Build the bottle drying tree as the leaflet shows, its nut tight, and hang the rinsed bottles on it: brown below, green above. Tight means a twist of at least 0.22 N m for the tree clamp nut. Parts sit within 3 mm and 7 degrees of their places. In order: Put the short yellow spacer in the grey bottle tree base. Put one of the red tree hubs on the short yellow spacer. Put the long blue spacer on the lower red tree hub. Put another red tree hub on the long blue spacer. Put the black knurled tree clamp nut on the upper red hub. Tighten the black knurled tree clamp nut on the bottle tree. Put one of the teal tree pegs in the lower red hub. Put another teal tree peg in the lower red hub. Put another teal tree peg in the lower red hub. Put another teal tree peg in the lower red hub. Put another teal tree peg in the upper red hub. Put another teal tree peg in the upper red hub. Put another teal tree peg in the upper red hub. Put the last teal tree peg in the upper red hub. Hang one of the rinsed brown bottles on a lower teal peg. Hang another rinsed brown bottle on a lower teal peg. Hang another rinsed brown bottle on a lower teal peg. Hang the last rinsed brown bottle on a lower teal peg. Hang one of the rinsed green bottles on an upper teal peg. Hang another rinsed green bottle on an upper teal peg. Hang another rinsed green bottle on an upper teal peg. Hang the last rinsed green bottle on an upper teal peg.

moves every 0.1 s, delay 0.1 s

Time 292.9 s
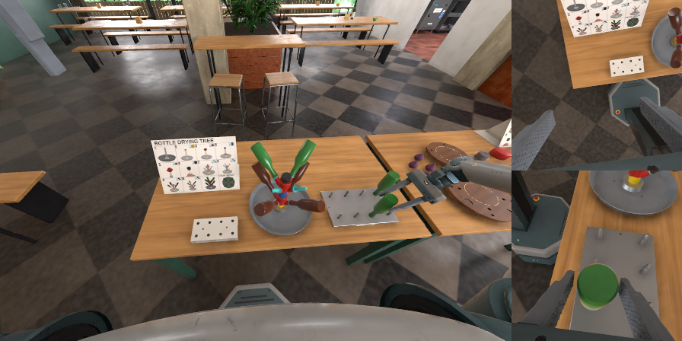C551 R643668340441581496494500600053e659566275 L405528321500600500600500506128e370472244

hold
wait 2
R499493499
R499485499
R499471499
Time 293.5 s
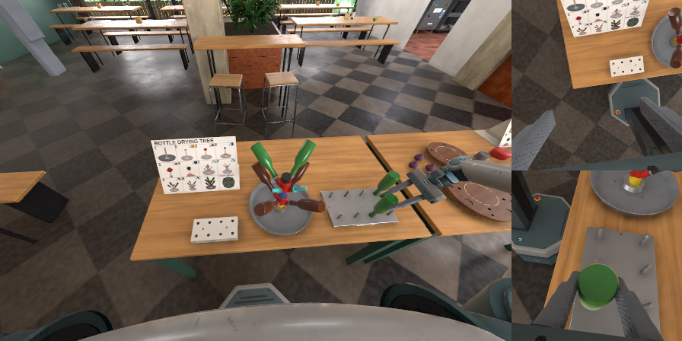C551 R642667339441581496493501600052e658566275 L405528321500600500600500506128e370472244

R499460498
R497454498501500500500
R493455497501499499500
R482456495502496498500
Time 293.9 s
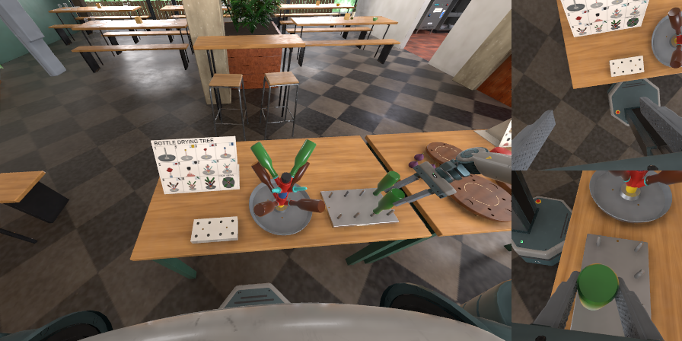C551 R642656339442581496493500600052e661562270 L405528321500600500600500507128e369472244

R469457493503493495500
R457457491504491493500
R449457489504490492500
R444457488504489491500
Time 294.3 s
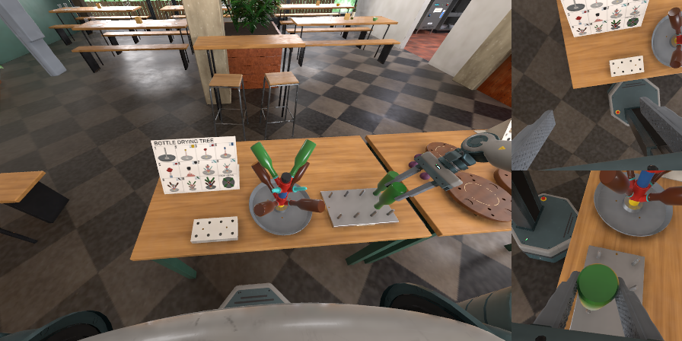C551 R633643338447585495486498599052e663556262 L405528321500600500600500507128e369472244

R442458488505488491500
R442460487505487491500
R442461487505487491500
R441462487505487490500
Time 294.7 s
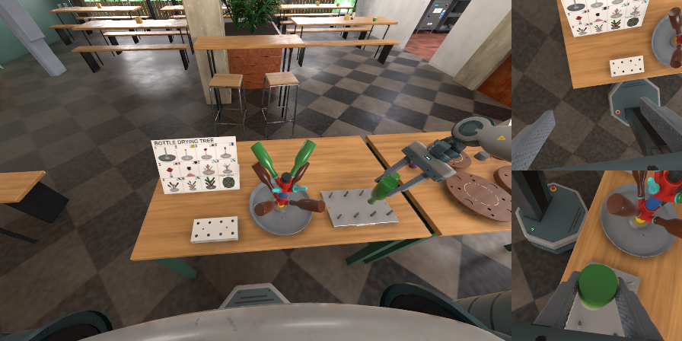C551 R615630334458590493473495596052e665554258 L405528321500600500600500507128e370472244

R440463487505487490500e494491523 Le500501502
R439465487504487490500e491489531
R438466487504486490500e488485540
R438469487504486490500
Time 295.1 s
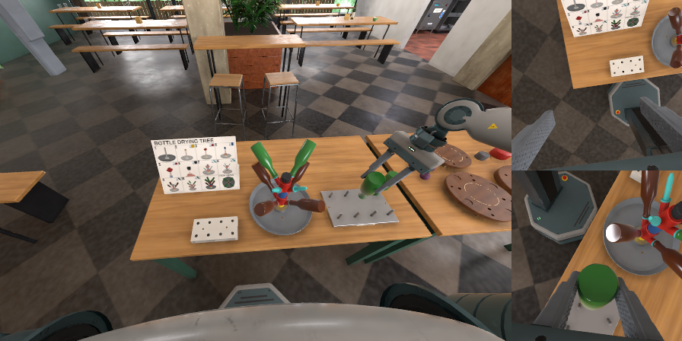C551 R596619331470595493459494591052e663551263 L405528321500600500600500507128e370472244

R437471486504486490500
R436474486503485489500
R435477486502485489500e462474571
R434480486502485489500e453471575
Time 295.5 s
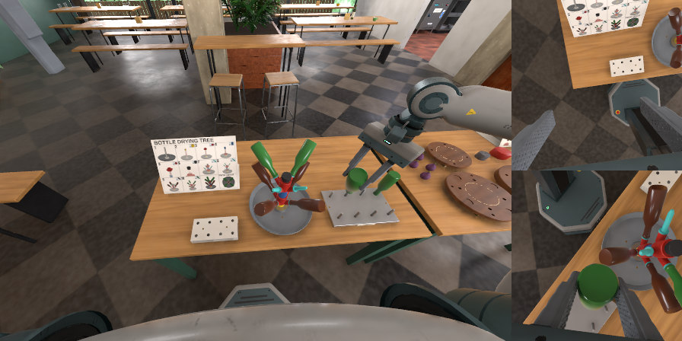C551 R576609327483598493444497583052e658545279 L405527321500600500600500507128e370472244

R433483486502485489500e445470576
R432487485501485489500e434469577
R432490485501484489500e424469575
R432494485500484489500
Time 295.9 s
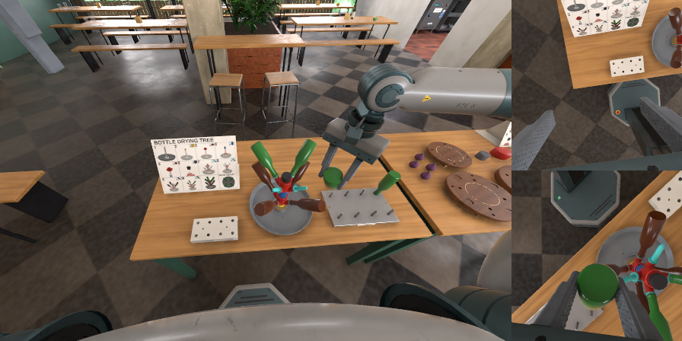C551 R555604323497600492431503572052e642536304 L405527321500600500600500506128e370472244

R432497485500484489500
R432500485499484489500
R432503485499484488500e395485551
R433506486498484488500e392490542
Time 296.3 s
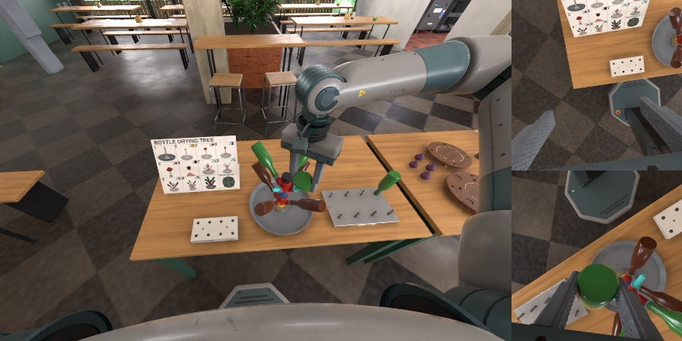C551 R533604319511599493420514559052e614527326 L405527321500600500600500506128e370472243

R433509487498484488500e391495533
R434512490498484488500e393501524
R438515493499484488500
R450520499499486490500
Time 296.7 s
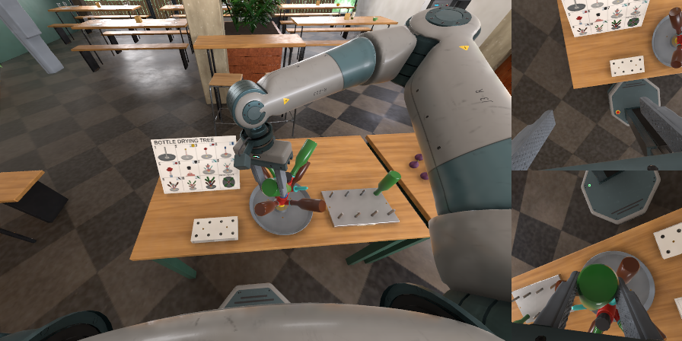C551 R512607316527596493414527544052e579525338 L405527321500600500600500506128e371472243

R464523504500488492500
R481521507500492495500
R495516508
R501510506
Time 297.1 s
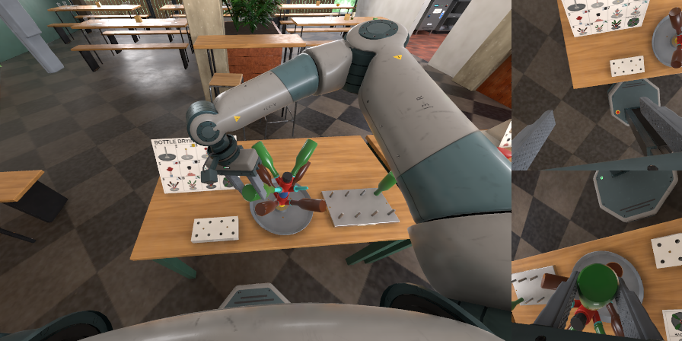C551 R501614317537593496412536532052e556529341 L405527321500600500600500507128e371472243

hold
hold
hold
hold
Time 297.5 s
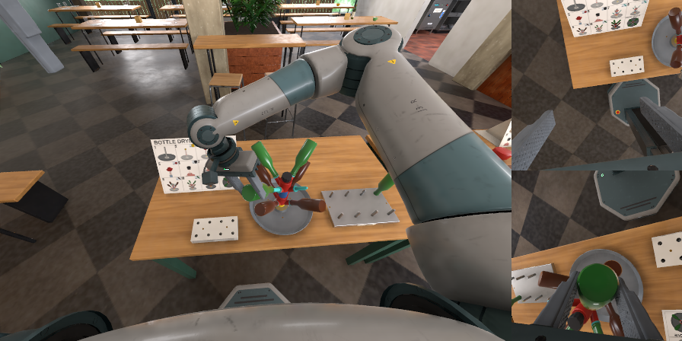C551 R500616318536593497412536532052e555531341 L405527321500600500600500506128e371472243

hold
hold
R503498499
R504498499
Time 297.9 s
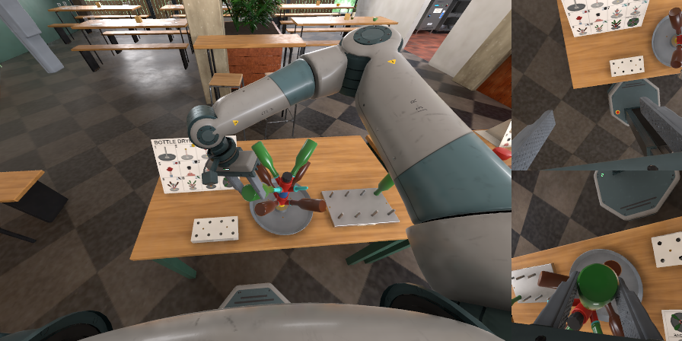C551 R500616318537593497412536532052e555531341 L405527321500600500600500507128e371472243

hold
hold
R502499499
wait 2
R505503500
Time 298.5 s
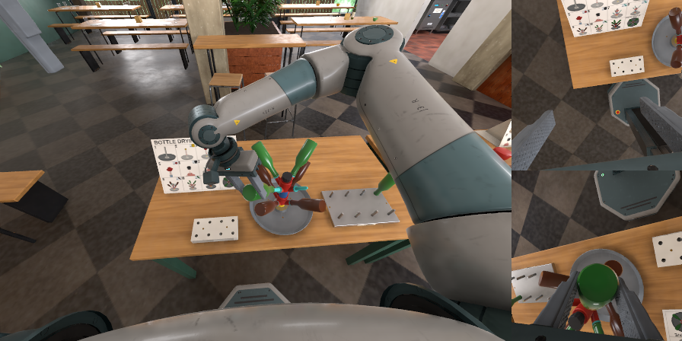C551 R501616318537593497412536532052e556531341 L405527321500600500600500506128e371472243

R509507502500499500500
R511511505
R512513507
R514518511
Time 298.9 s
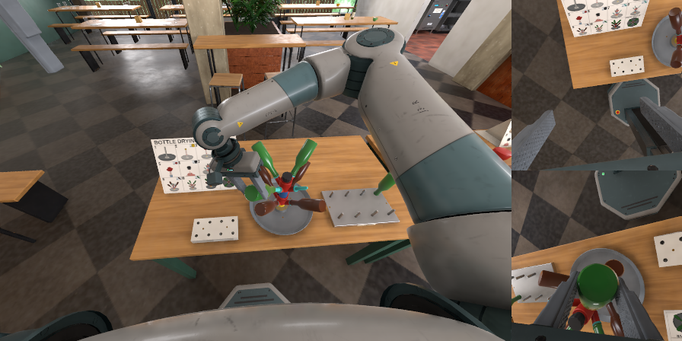C551 R503618319537593497412536531052e557532342 L405527321500600500600500507128e371472243

R516522514
R517525516
R517524517501500500500
R514520514
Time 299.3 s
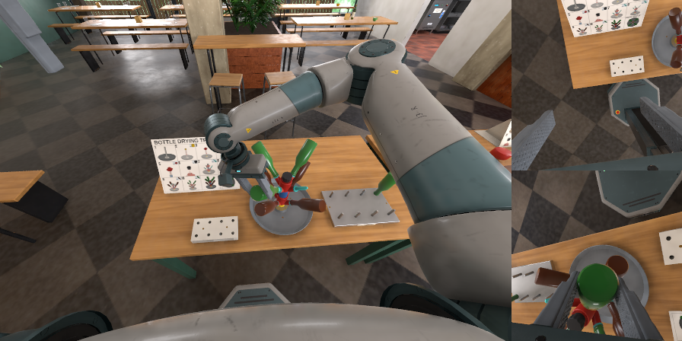C551 R507624324537593497412536531052e562537342 L405527321500600500600500506128e371472243

R511515510e510508501
R507508505e504502500
R504504502
hold
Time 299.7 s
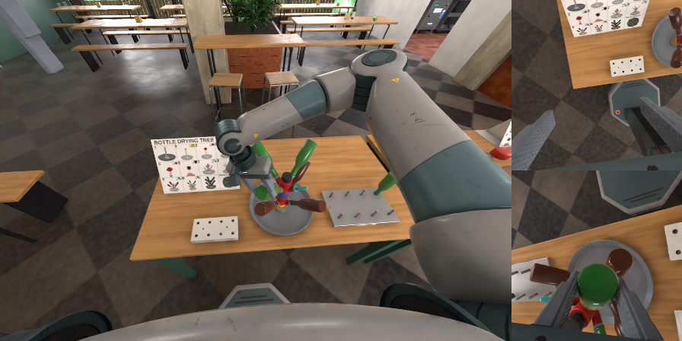C551 R510630327536593497412535531052e565540343 L405527321500600500600500506128e371472243

hold
hold
hold
R502500500500500500516
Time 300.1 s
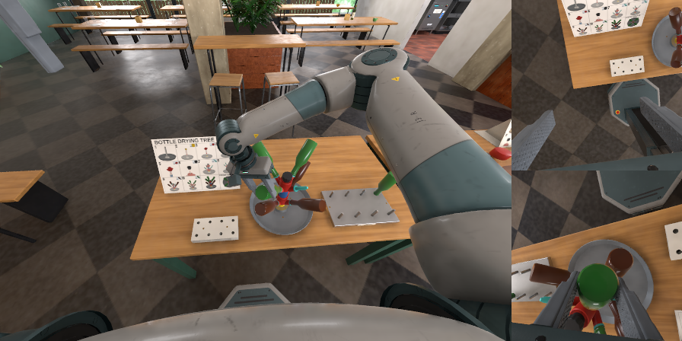C551 R511630328537593497412536531052e566540343 L405527321500600500600500507128e371472244

hold
R502499500
R500497499
R498493498
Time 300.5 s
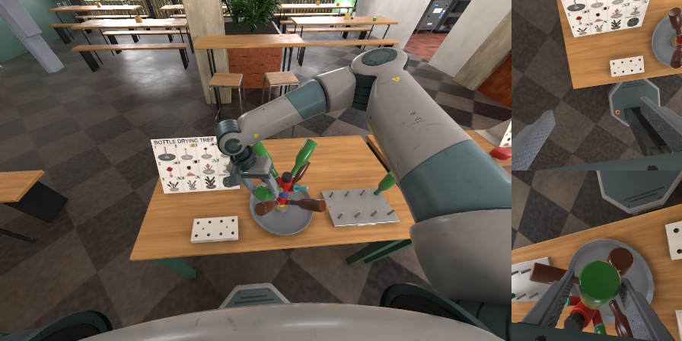C551 R511631328537593497412536531068e565540343 L405527321500600500600500507128e371472243

R496487498
R493477499
R490468500
R492465501500501501500
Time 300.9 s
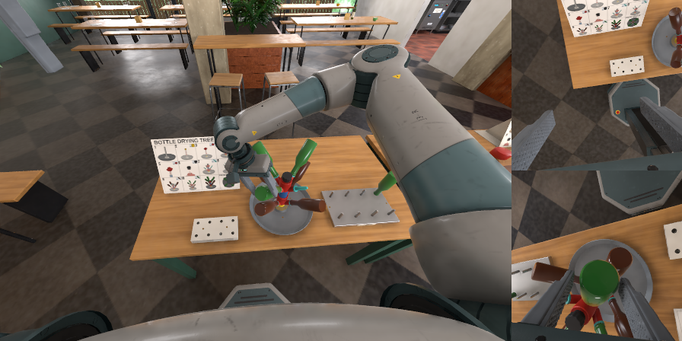C551 R509627328537593497412536531068e564538343 L405527321500600500600500506128e371472243

R499468502501503502500
R517473506502507503500
R535478509504512505500
R551482512505516507500
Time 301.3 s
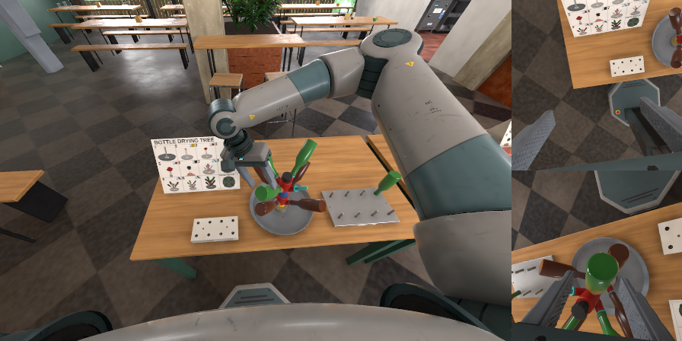C551 R509617329535594497412534534068e567532341 L405527321500600500600500507128e371472243

R561485514506518508500e582489482
R566488515506519509500e588494476
R568489515506520509504e589496469
R568491515506520509500e589501463
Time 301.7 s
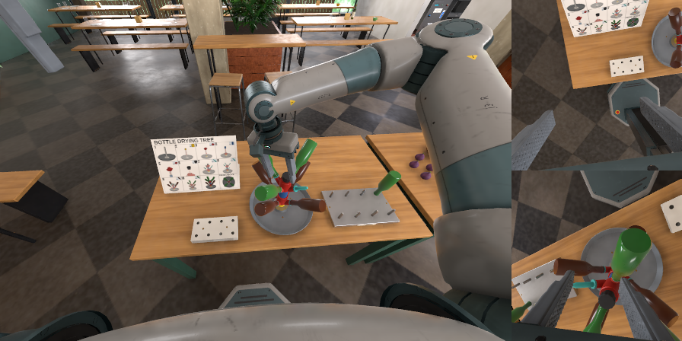C551 R525612333526596497418524551068e590528336 L405527321500600500600500506128e371472243

R568493515506520508500e585504458
R569495515505520508500
R569498515505520508500
R569501515505520508500
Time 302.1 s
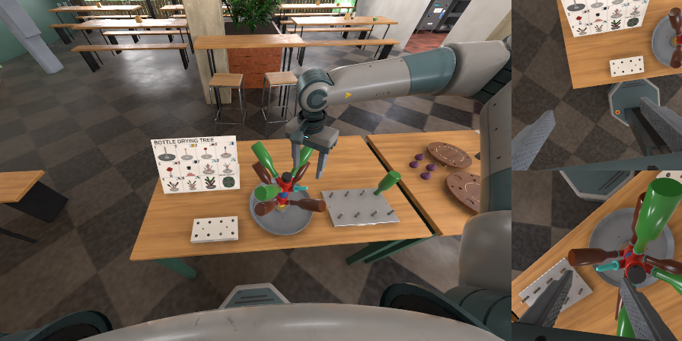C551 R547610339516599498429513570072e618529323 L405527321500600500600500506128e370472243

R569504515504519508500
R569507515504519508500e557519444
R568510515503519509500e550519444
R567512516503520509500
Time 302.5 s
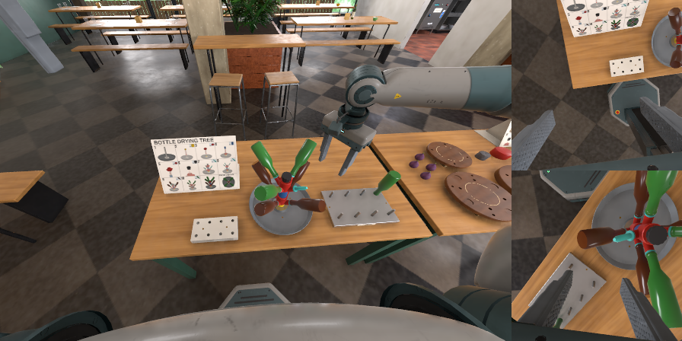C551 R568611344506600500445503584072e640535306 L405527321500600500600500506128e370472243

R567515516503520509500
R567517515502520508500
R566519515502519508500
R565521515501519508500
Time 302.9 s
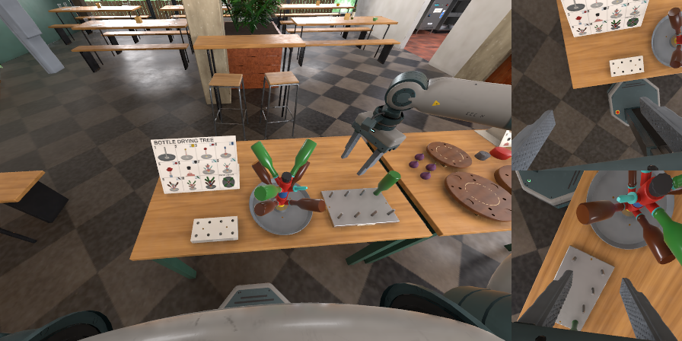C551 R590616349496600503465496594072e653542288 L405527321500600500600500507128e370472244

R564522515501519509500
R564524515501519509500
R564525515501518509500
R563527514501518508500e506509483
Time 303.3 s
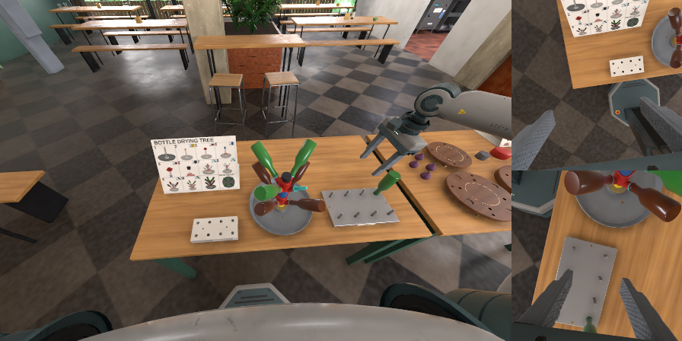C551 R611623354487599505486493599072e659548276 L405527321500600500600500507128e370472244

R563527514500518508500e503506490
R562528514500518508500
R562529515500518509500
R561530514500518509500
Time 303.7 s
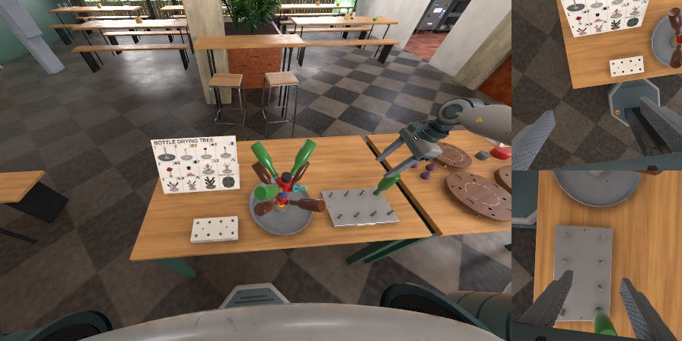C551 R631632359478597508506493600072e661550272 L405527321500600500600500507128e370472244

R561531514500518509500
R560532514500518508500
R558531514500517508500
R552528514500515507500
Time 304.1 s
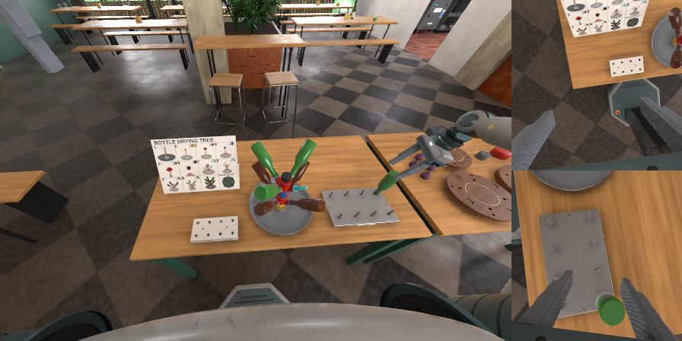C551 R650642364469594512527496596072e660554274 L405527321500600500600500507128e370472244

R545523512500513506500
R533517509500510504500
R521511505500507503500
R511506502
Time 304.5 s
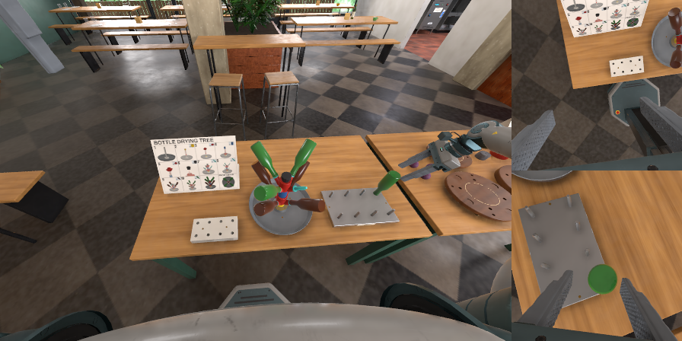C551 R666651368464592517541500591072e655561284 L405527321500600500600500506128e370472244

R504502500
hold
hold
hold
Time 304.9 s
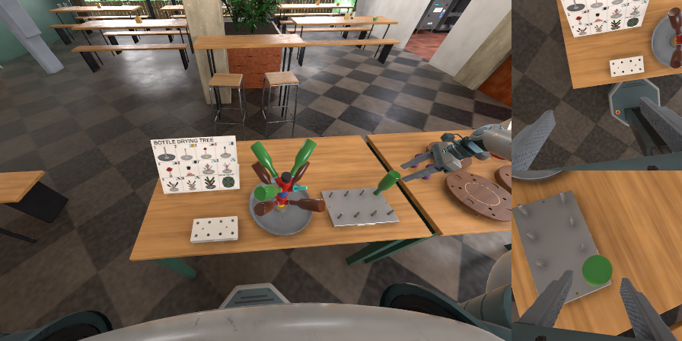C551 R669653369463591518544500590072e654563287 L405527321500600500600500506128e370472244

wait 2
R498498499
R497498499
hold
R497498498
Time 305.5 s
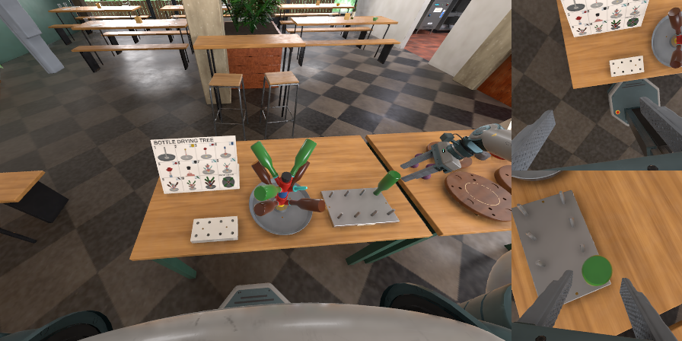C551 R669653369463591518544500590072e654563287 L405527321500600500600500507128e370472244

hold
hold
R499498499
hold
R498500500
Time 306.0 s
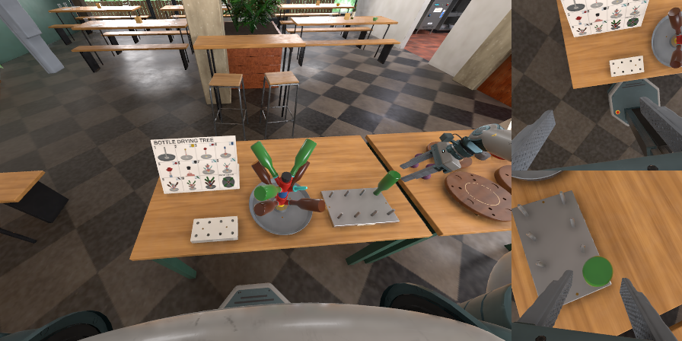C551 R669653369463591518544500590072e654563286 L405527321500600500600500506128e370472244

R496504500
R493512502
R489521503
R487528505
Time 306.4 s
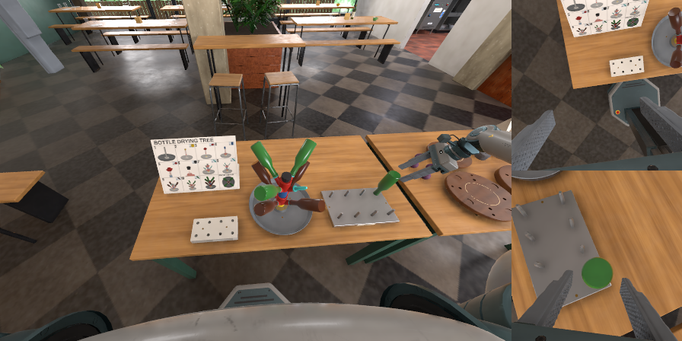C551 R668655369463591518544500590072e653564287 L405527321500600500600500506128e370472244

R486531506e488516515
R487527505e489513514
R490520503
R493512501
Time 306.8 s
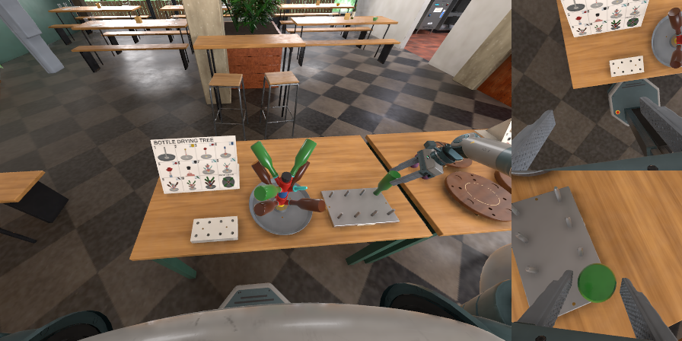C551 R664664371463591518544500590072e650568291 L405527321500600500600500507128e370472244

hold
hold
hold
R499499499500500500466
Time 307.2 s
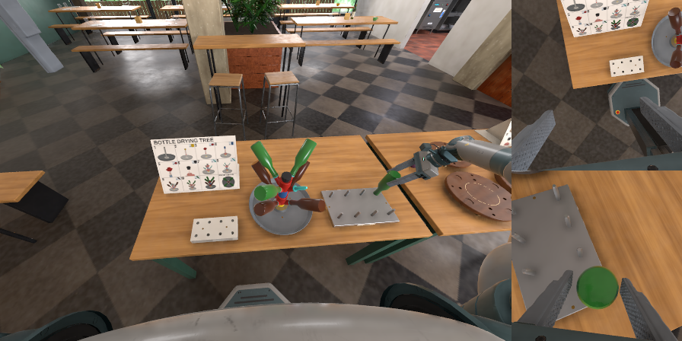C551 R663667372463591518544500590072e650569292 L405527321500600500600500507128e370472244

hold
hold
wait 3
R499492499
R499483499
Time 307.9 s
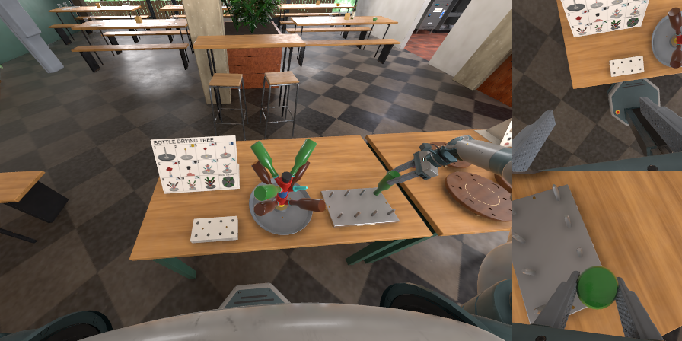C551 R663667372463591518544500590051e649570292 L405527321500600500600500507128e370472244

R499469499
R498458498
R497455497
R492458495502498500500
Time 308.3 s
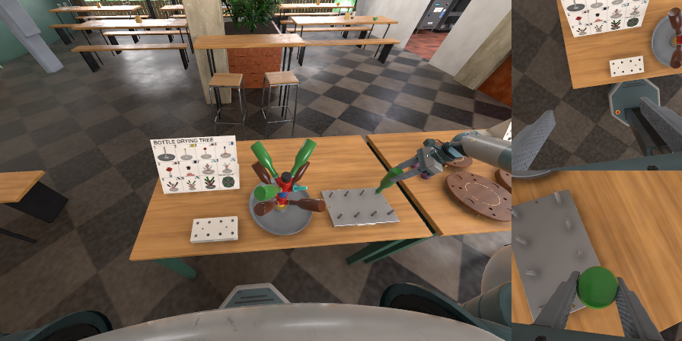C551 R663660372464591518544500590051e652565289 L405527321500600500600500506128e370472243

R479462489505493501500
R465465482509487502500
R450467474512481503500
R441467469515478504500
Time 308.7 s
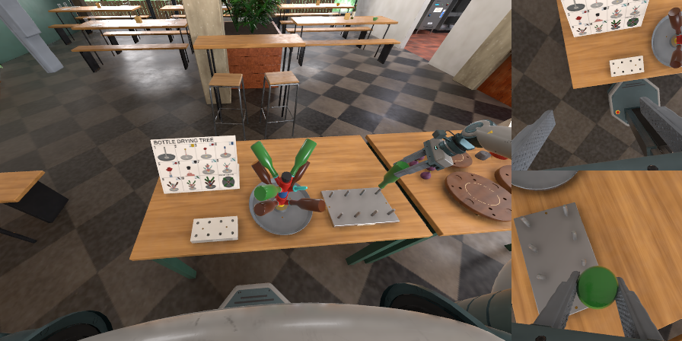C551 R658648369462591519539496592051e657558280 L405527321500600500600500507128e370472243

R435469466516476505500
R433470465517475505500
R432471464517474505500
R432472464517474504500
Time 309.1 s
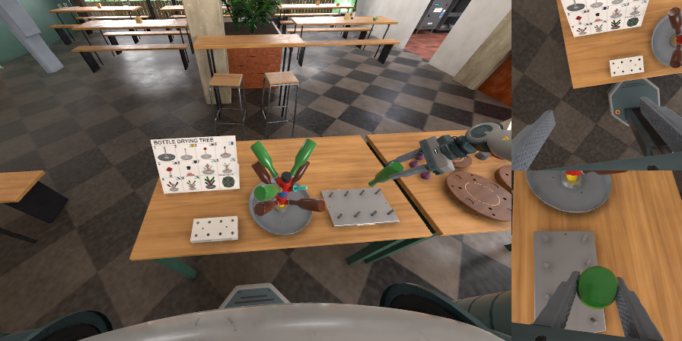C551 R639639360454586524516481597051e663555263 L405527321500600500600500507128e370472244

R431474463517474504500
R431474463517474504500
R431475462517473505500
R431475462517473505500
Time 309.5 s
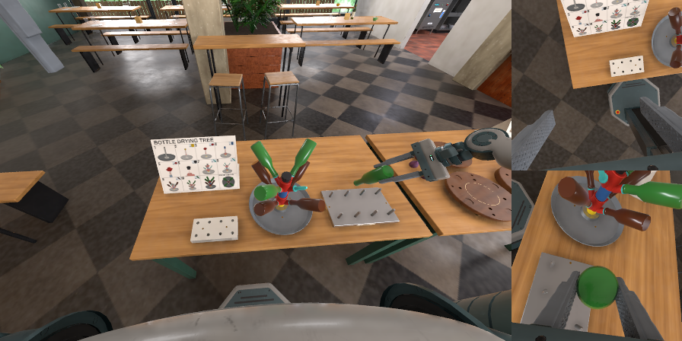C551 R618631349444579525490463592051e666554251 L405527321500600500600500507128e370472244

R431475462517473505500
R431476462517474504500
R432476462517474504500
R434476462516474504500
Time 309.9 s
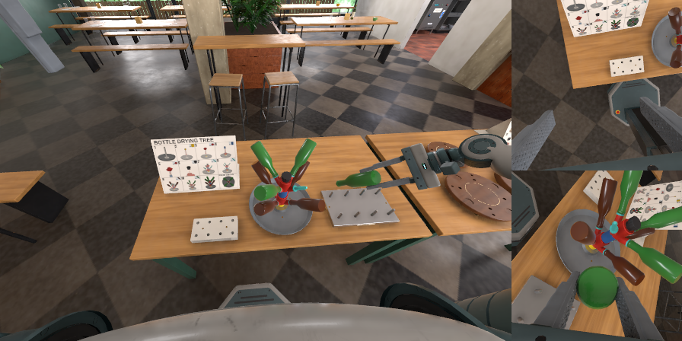C551 R596623338434572522466446577051e666553245 L405527321500600500600500507128e370472244

R439478464515476504500
R447481469513479504500
R460486476510484503500
R472490483507489502500
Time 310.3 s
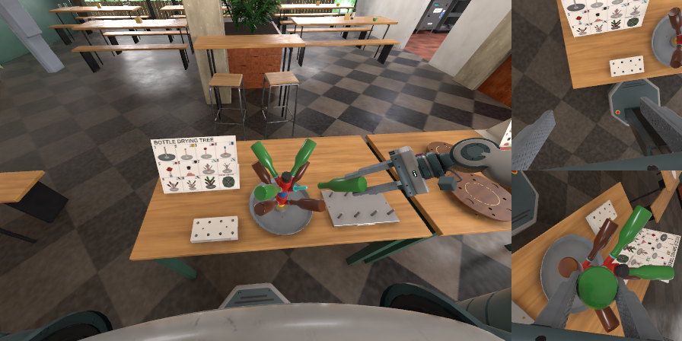C551 R577616327427567515451433556051e667553244 L405527321500600500600500507128e370472244

R484493490
R492496495502497501500
hold
hold
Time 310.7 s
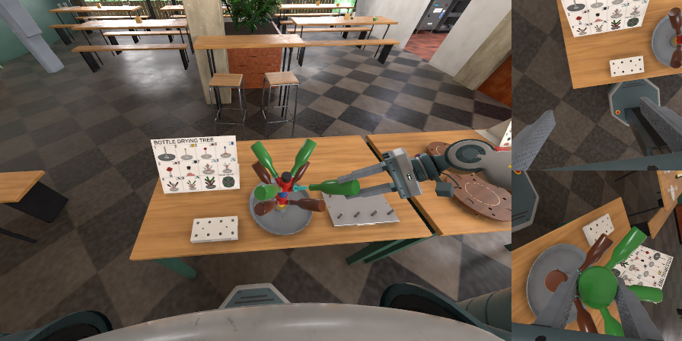C551 R570614323425565512447429547051e667553246 L405527321500600500600500507128e370472244

hold
R496503501
R493507504
R490511507
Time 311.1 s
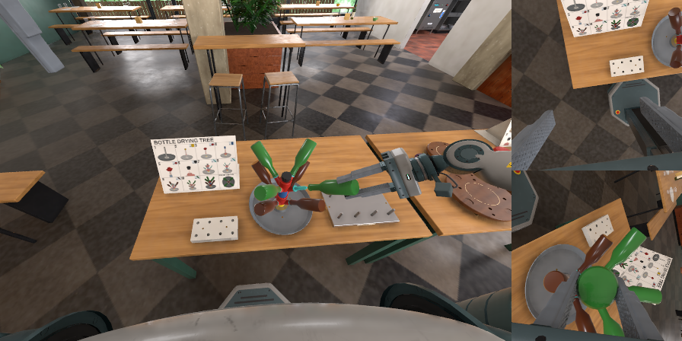C551 R569615324424564512447429546051e666553246 L405527321500600500600500506128e370472244

R489514509
R486518511
R484522513
R482524514
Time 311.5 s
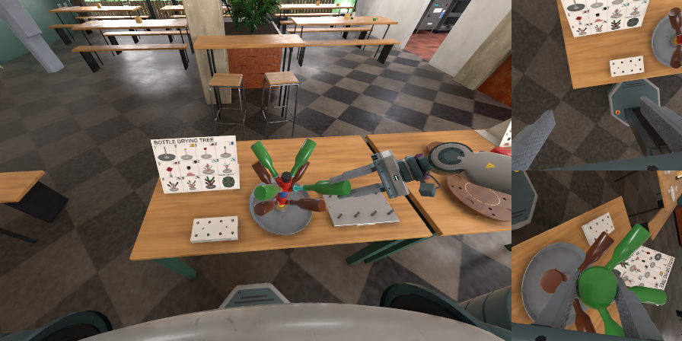C551 R565620327424564512447429546051e666554252 L405527321500600500600500507128e370472244

R482524514
R485520512
R489515509
R493508505
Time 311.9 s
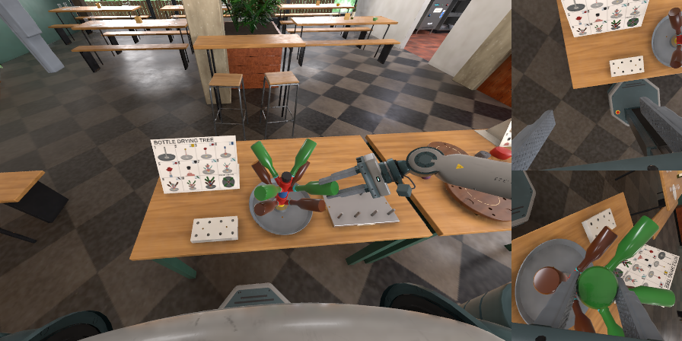C551 R560627331424564512447429546051e664557261 L405527321500600500600500506128e370472244

hold
hold
hold
hold
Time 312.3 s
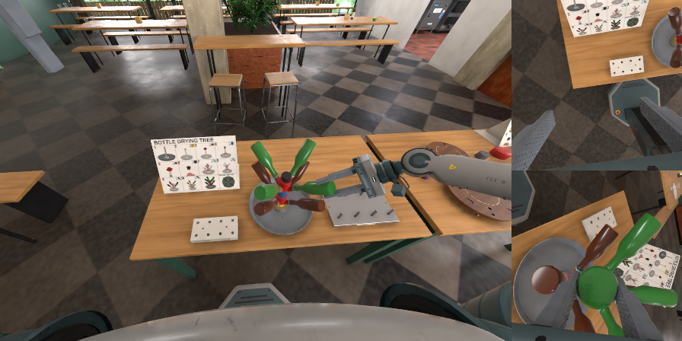C551 R559629333424564512447429546051e663558264 L405527321500600500600500506128e370472244

R498500500500500500516
R499500500
hold
R501498498
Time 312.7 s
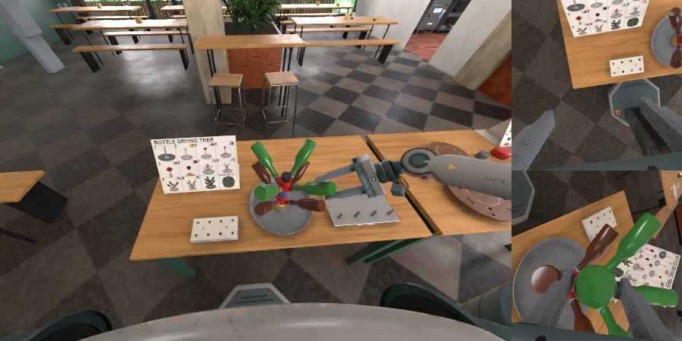C551 R559629333424564512447429546067e663558264 L405527321500600500600500507128e370472244

R504495497
R508491497
R516485496
R523478496
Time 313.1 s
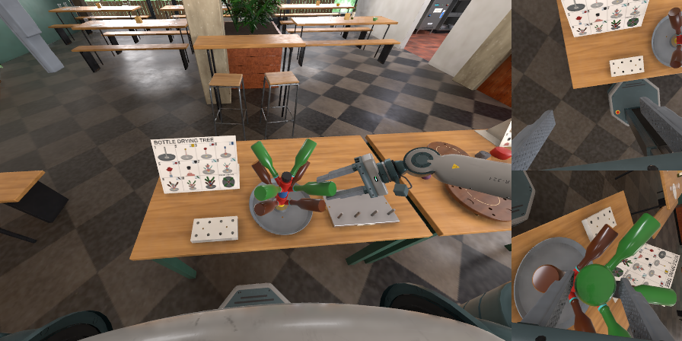C551 R561628332424564512447429546067e664558263 L405527321500600500600500506128e370472244

R530468495
R532458494
R532451494
R530448494
